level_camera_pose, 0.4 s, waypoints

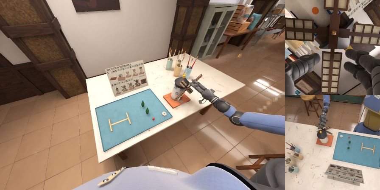R 426 526 610, -46 -1 89, -63 -70 -34, 51, tips 0 -38 176, 15 36 178, -15 36 178. Base. Head -3 47. Camera 777, 0 73 68, 100 1 0
R606631402454499589437430466051t500500500i500500500m500500500 B500500500 E500500

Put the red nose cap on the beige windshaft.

R609632397454499589437430466047t500504500i500495500m500496500 E501500
